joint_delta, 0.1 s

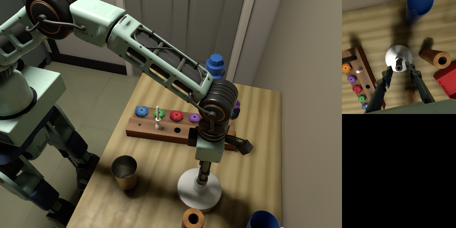R joints -2 49 -8 67 6 64 -14, 655 -24 148, 0 0 -100, 14 -99 0, 45. Torso joints 440. Base. Camera 663 -387 808, -18 61 -77, 96 30 1

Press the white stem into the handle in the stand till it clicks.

R487461499531496510510500 B500500500
